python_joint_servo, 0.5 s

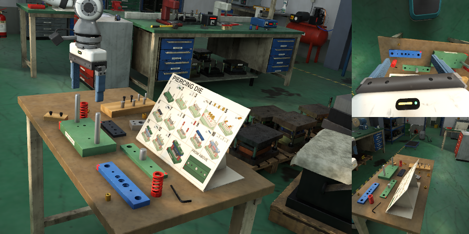R joints 33 6 103 0 71 -33, 426 -238 317, 0 0 -100, 0 100 0, 110. Torso joints 506. Base. Camera -100 -1077 652, 68 64 -37, 71 -69 11
arm.servo_j([0.573, 0.097, 1.799, 0.000, 1.245, -0.573])
arm.gripper.move(0.110)
torso.move(0.506)
base.move(0.000, 0.000, 0.000)

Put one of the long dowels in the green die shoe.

arm.servo_j([0.576, 0.096, 1.799, 0.001, 1.246, -0.576])
base.move(0.000, -0.002, 0.096)
